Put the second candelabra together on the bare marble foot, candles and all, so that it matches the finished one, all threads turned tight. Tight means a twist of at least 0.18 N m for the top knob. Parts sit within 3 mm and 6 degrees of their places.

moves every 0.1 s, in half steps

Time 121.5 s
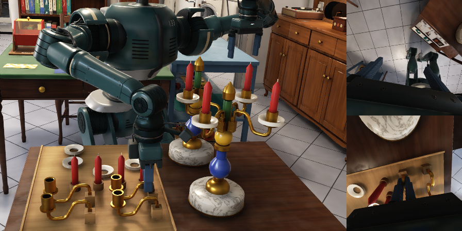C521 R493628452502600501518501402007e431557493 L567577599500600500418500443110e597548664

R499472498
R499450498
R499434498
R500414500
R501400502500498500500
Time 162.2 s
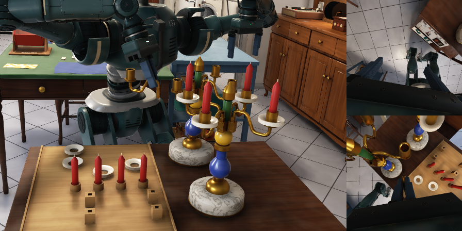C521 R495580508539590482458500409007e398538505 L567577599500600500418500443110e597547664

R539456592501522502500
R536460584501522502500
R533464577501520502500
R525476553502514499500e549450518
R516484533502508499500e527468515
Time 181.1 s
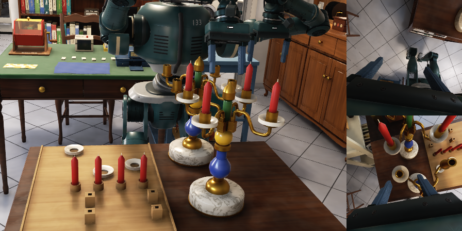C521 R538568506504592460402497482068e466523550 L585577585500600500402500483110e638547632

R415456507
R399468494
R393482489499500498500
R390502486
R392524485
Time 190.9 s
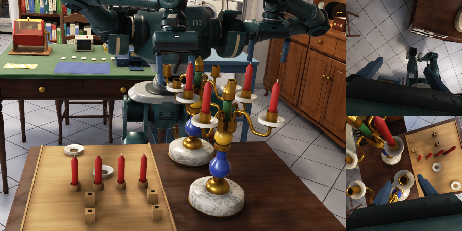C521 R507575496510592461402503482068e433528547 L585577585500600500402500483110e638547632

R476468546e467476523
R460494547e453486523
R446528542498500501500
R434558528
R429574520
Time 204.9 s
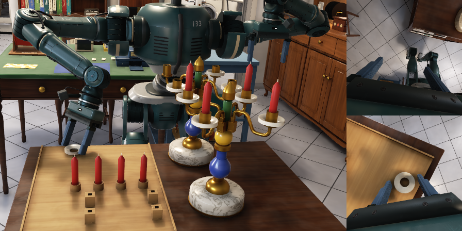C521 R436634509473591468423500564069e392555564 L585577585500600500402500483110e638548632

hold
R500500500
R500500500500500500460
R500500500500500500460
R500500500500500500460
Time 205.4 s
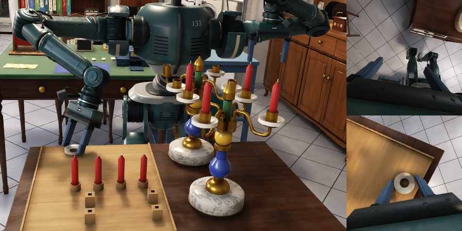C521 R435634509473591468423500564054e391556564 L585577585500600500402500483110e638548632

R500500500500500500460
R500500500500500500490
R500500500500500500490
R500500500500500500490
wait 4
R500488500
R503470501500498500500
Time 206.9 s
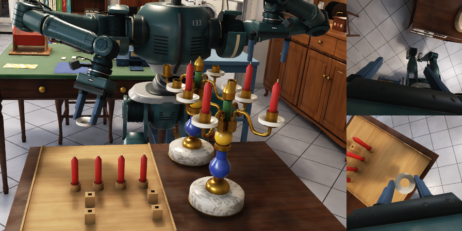C521 R446610512478590463415501553052e391549566 L584577585500600500402500483110e638548632

R563406517500476500500
R564410519500474500500
R567414519500474500500
R574416522500472500500
R579420523499470498500
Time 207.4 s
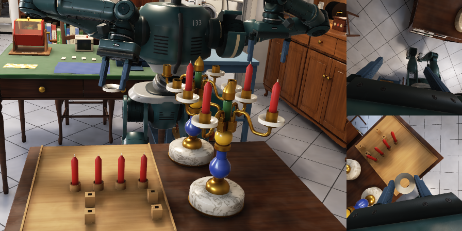C521 R465586518488590458405501530052e398537563 L585577585500600500402500483110e638548632

R583426525499466498500e541452489
R587432527499466498500e545450488
R593438528499464498500e551456486
R594446530499462498500
R587454527499466498500
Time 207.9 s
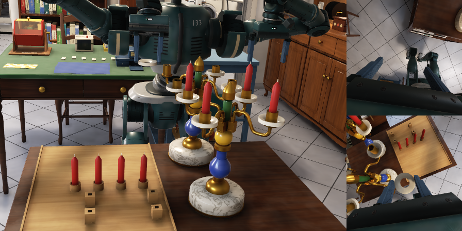C521 R489569525503590456400502497052e411525559 L585577585500600500402500483110e638548632

R576464523499470498500
R556478517499478498500
R534488511499486498500
R515494504
R504498502
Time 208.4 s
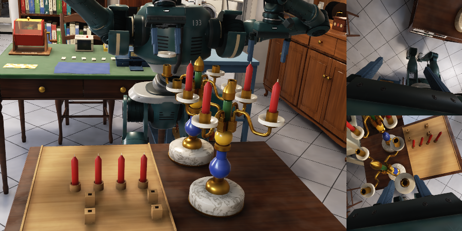C521 R500564528510589456402503482052e419522556 L585577585500600500402500483110e638548632

hold
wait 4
R501506502
R502514503
R502520503
R502522503
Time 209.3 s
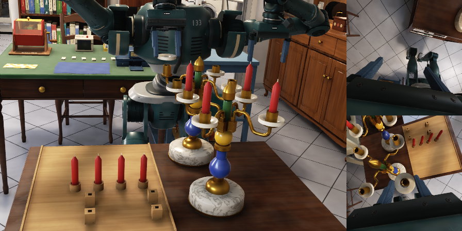C521 R500567529510589456402503483052e420522556 L585577585500600500402500483110e638548632

R503522501
R502520499
R500518500
R500516500
hold
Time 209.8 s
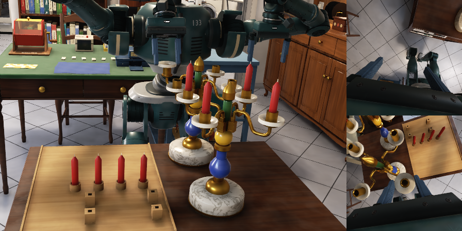C521 R500572529510589456402503483052e420524555 L585577585500600500402500483110e638548632

hold
R500500500
hold
R500502500
R500510500
R500520500e502500499
R502524499
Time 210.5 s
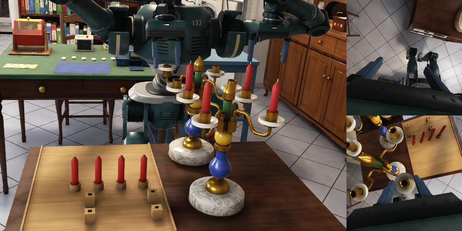C521 R500575529510589456402503483052e420525554 L585577585500600500402500483110e638548632

R502522499
R500514500
hold
R500502500
hold
R500502500501500502514
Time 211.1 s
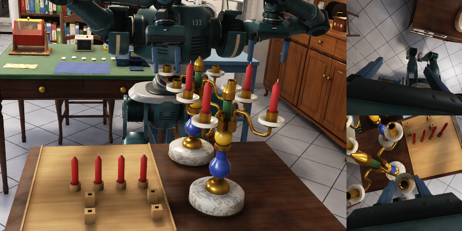C521 R501578529510589456402503483052e420525554 L585577585500600500402500483110e638547632

hold
hold
hold
hold
hold
R499486503
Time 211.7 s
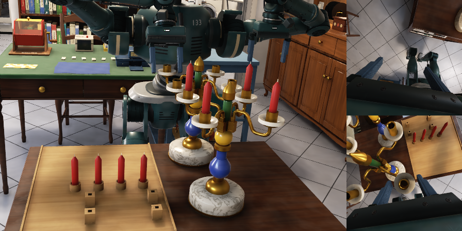C521 R501578529510589456402502483066e420525553 L585577585500600500402500483110e638547632

R497470507
R492450510
R484440509500498500500
R471456493500496500500
R459486472501496502465
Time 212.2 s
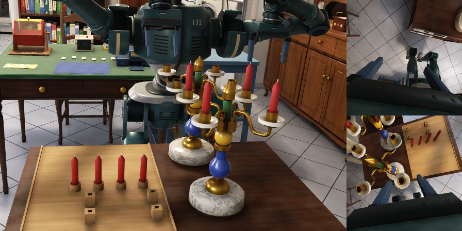C521 R496566529511589456402502481066e416523557 L585577585500600500402500483110e638547632

R449520450501494502500
R445544434501494502500e450544505
R448558424501494502500e458546502
R458562417500492500500e471546496
R469564412500492500500
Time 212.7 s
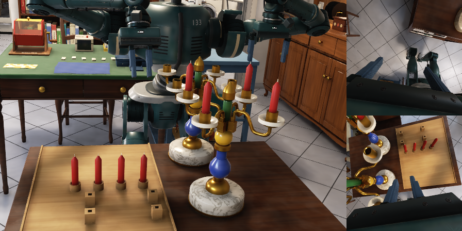C521 R483579510513590458403502474031e405534558 L585577585500600500402500483110e638547632

R482564410501492502500
R495564409501494502500
R508562407498494501500
R520560406498492501500
R527560409500492500500
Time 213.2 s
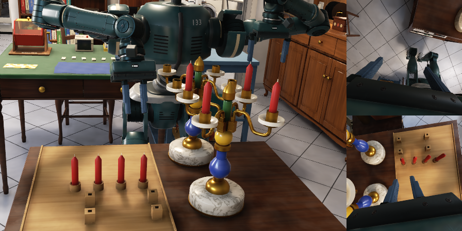C521 R483596485514591460405500468031e411544550 L584577585500600500402500483110e638547632

R525566424500494500500
R521568446e541530474
R512556472e524518486
R508536490
R503518498
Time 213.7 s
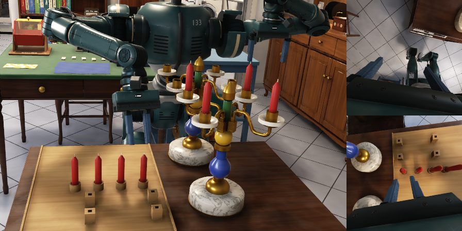C521 R486611475514591461406500466031e420550544 L585577585500600500402500483110e638547632

hold
hold
hold
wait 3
R502508496
R506518491
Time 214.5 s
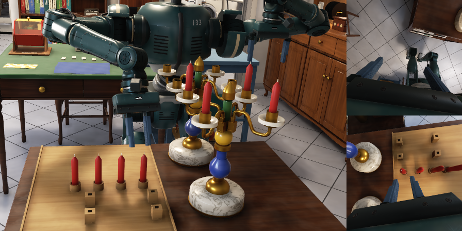C521 R486612474515591460406500466031e421551543 L585577585500600500402500483110e638547632

R511536480
R512548472
R511554470
R509546474
R507534483
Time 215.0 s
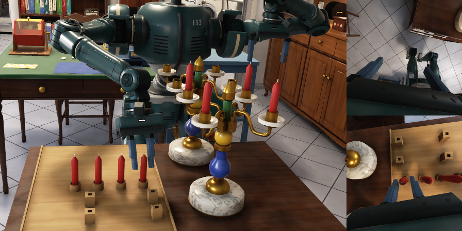C521 R489624468514591460406500466031e427558540 L585577585500600500402500483110e638547632

R505522489
R503510493
hold
hold
R501500502500500500469
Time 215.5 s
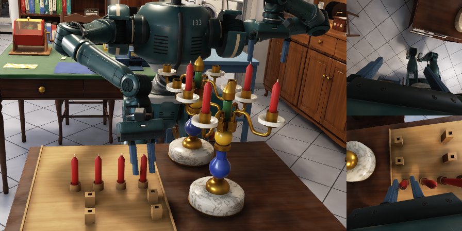C521 R490626466515591460406500466031e429560539 L585577585500600500402500483110e638547632

hold
hold
hold
hold
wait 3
R500488500
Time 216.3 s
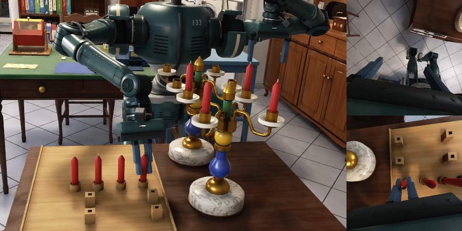C521 R490626467514591460406500466015e429560539 L585577585500600500402500483110e638547632

R500472500
R500452500
R498438501
R497418499
R500402500
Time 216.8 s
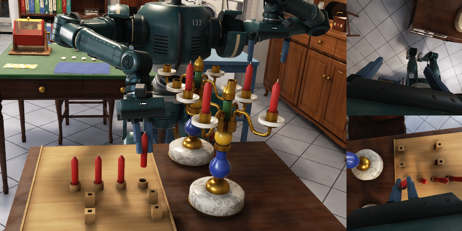C521 R490609466515590460406500466015e428554540 L585577585500600500402500483110e638547632

R500396500
R502392499
R500392500501498502500e514448510
R502392503
R510392508
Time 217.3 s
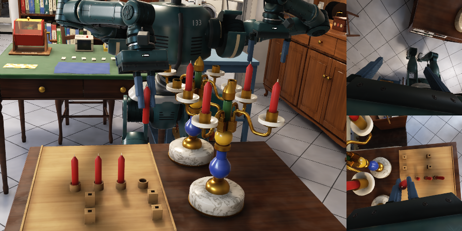C521 R490580467514591461406500465015e431541543 L585577585500600500402500483110e638548632

R520396515
R531404524
R545410534
R557424543501500502500
R567434551
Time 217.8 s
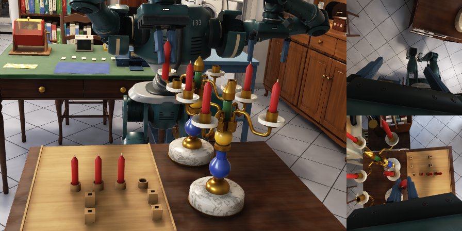C521 R502556476514591461406499465015e440529545 L585577585500600500402500483110e638548632

R573448557501500502500
R578462560501500502500
R582480562501500502500
R583498564501500502500
R583514564
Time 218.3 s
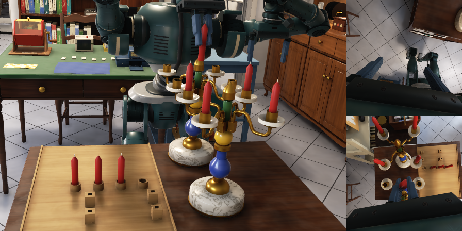C521 R524549492512591461406498465015e454522549 L585577585500600500402500483110e638548632

R579528562501500502500
R573534557
R566536549
R547526536503500501500
R528516522
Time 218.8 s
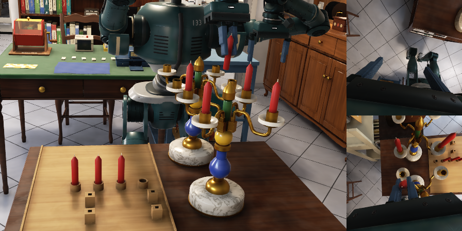C521 R541557505511592463406497466015e465523550 L585577585500600500402500483110e638548632

R511506509
R504502502
hold
hold
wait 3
R503500493
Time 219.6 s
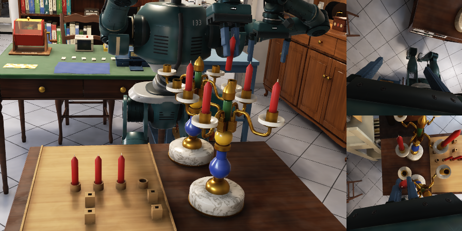C521 R542558505512592463406498465015e466523550 L585577585500600500402500483110e638548632

R506500484
R509504474497500499500
R511506470
R510512479
R506518488
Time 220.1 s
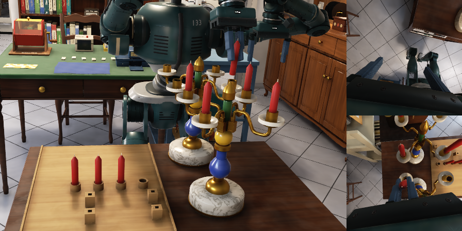C521 R544560500512592462406497465015e470525550 L585577585500600500402500483110e638548632

R502520496
R499520498
R497518499
R500516500
hold
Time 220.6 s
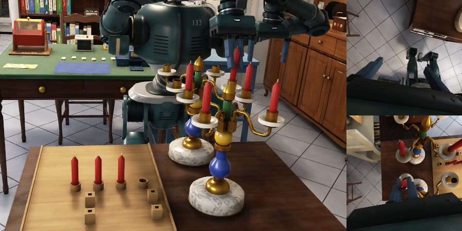C521 R544564499512592461406498465015e469527548 L585577585500600500402500483110e638548632

hold
hold
R498510501
R498520501
R498526501
R500524500
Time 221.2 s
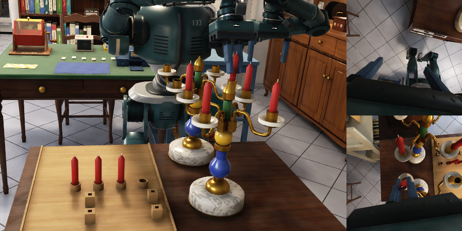C521 R544568499512592462406498465015e468528547 L585577585500600500402500483110e638548632

R500514500e497498499
hold
R498502501
hold
R498502501500500500513
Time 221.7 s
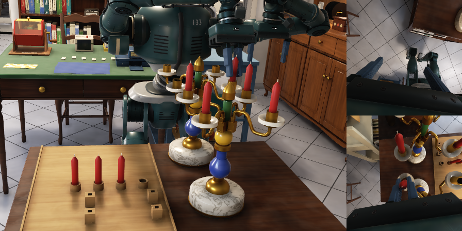C521 R544570499512591461406498465015e468528547 L585577585500600500402500483110e638547632

hold
R500502500
hold
hold
hold
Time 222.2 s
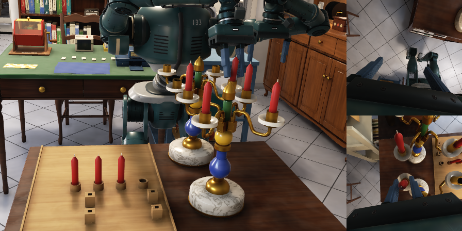C521 R544570499512591461406498465028e468528547 L585577585500600500402500483110e638547632

R495492511500500500503
R490484524
R478468542
R466456553
R448456541
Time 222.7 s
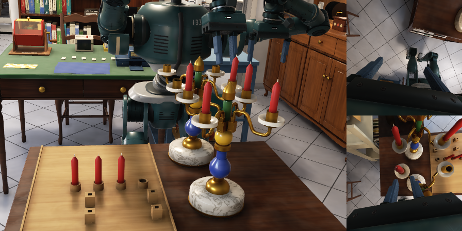C521 R538562509512591461406498465031e461523549 L585577585500600500402500483110e638547632

R434464517
R420478482
R412490456
R407504443499500498500
R409514439
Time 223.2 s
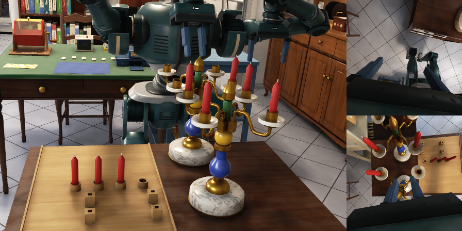C521 R515559501513591461406498465031e441523548 L585577585500600500402500483110e638547632

R411526438
R415536440
R418546445499500498500
R421554445e445534501
R426562449e453534503
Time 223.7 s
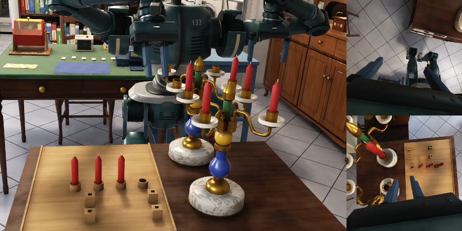C521 R493571485514591461406499465031e424532548 L584577585500600500402500483110e638547632

R432566450e458538502
R434576453
R439580457499502498500
R449588465
R458594471
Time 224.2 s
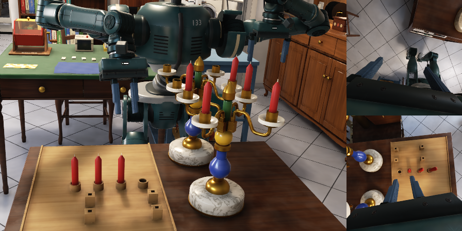C521 R476593474514591460406500466031e415544548 L584577585500600500402500483110e638548632

R472596480
R485586489
R492564496
R497540499
R500518500
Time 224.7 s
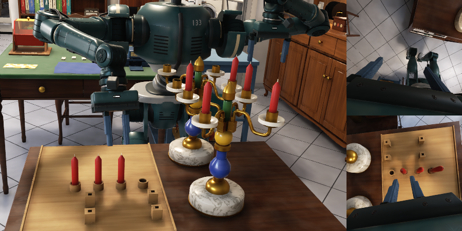C521 R473611472514591460406499466031e413553547 L585577585500600500402500483110e638548632

hold
R500500500
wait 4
R502508496
R503518491
R506536481e518508490
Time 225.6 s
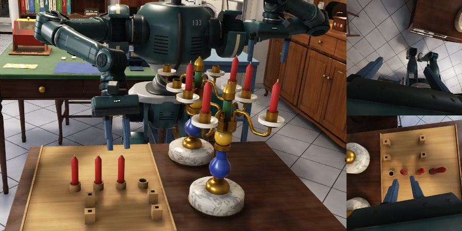C521 R473614471514591460406499466031e413554546 L585577585500600500402500483110e638548632

R511550473
R512552472
R510546476
R506532481
R504520488501500497500
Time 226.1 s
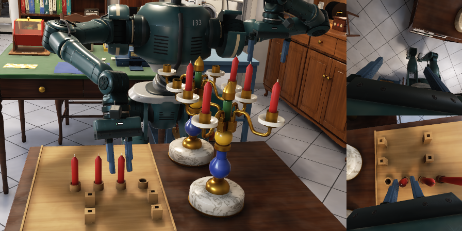C521 R476625464514591460406500465031e420559542 L585577585500600500402500483110e638548632

R502510496
R502504499500500500500
hold
hold
R500498500500500500469
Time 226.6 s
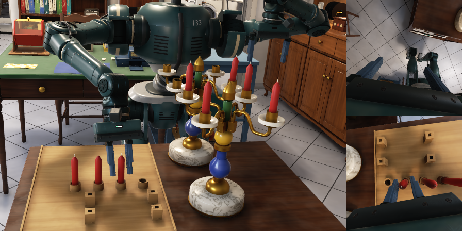C521 R476626464515591461406500465031e421560542 L585577585500600500402500483110e638548632

hold
R500500500
hold
hold
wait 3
R500488500
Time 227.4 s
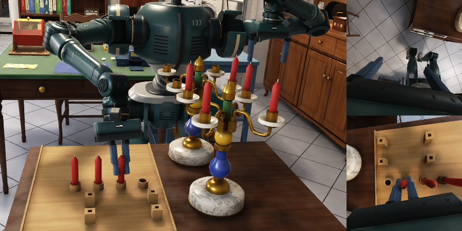C521 R476626464515591460406500465015e421560542 L585577585500600500402500483110e638548632

R500470500
R500448500
R502432503
R510414515
R520402525
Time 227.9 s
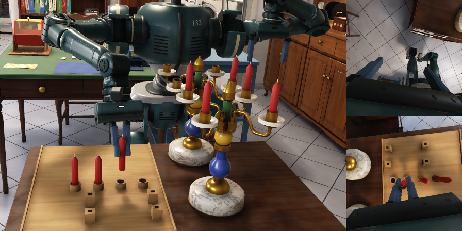C521 R477611465515591460406500465015e420554543 L585577585500600500402500483110e638548632

R527396535
R530398540
R533402541502500499500e508450509
R534402542e512446511
R539406549
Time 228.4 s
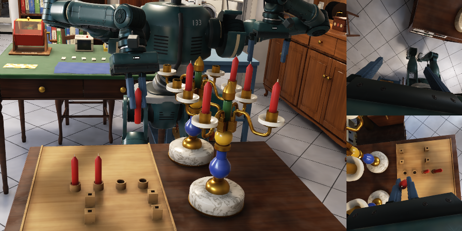C521 R485584476515591461406501466015e420540546 L585577585500600500402500483110e638548632

R543412555503498501500
R548418559504500499500
R552426564503500498500
R553440566
R550450562502500499500
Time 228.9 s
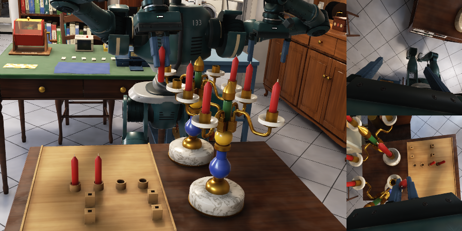C521 R498563492516591462406503466015e426529549 L585577585500600500402500483110e638548632

R539466549
R522482528
R509494513
hold
hold
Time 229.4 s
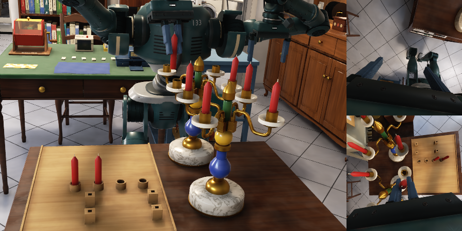C521 R504557499516591463406503466015e429525550 L585577585500600500402500483110e638548632

hold
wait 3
R504500492
R507500483
R510502472
R511506466
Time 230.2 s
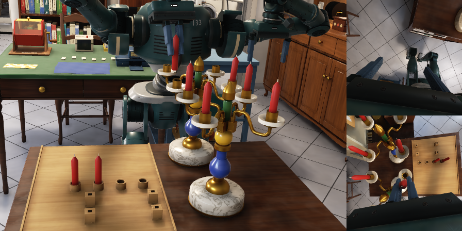C521 R506558496516592463406503466015e432526549 L585577585500600500402500483110e638548632

R509514474
R506518488
R502520496
R502520499
R500518500
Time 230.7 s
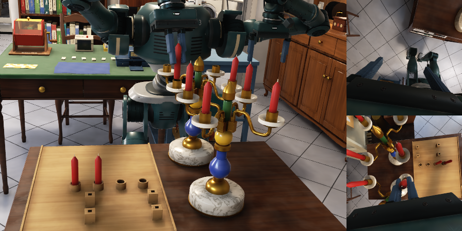C521 R507562492516591463406503466015e433528547 L585577585500600500402500483110e638548632

R500514500
R500508500
hold
hold
hold
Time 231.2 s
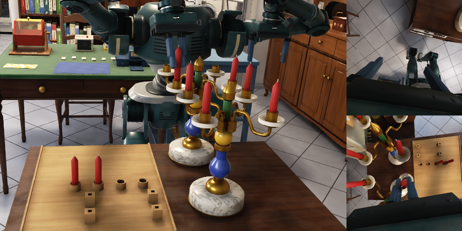C521 R507564492517591463406503466015e433529547 L585577585500600500402500483110e638548632

R500512500
R500522500
R500526500e494504499
R500522500e496502501
R500514500
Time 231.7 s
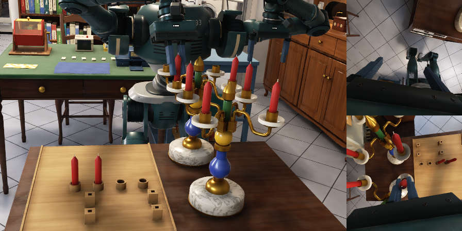C521 R507569493517591463406503466015e432530546 L585577585500600500402500483110e638548632

hold
hold
hold
R500500500500500500513
hold
hold
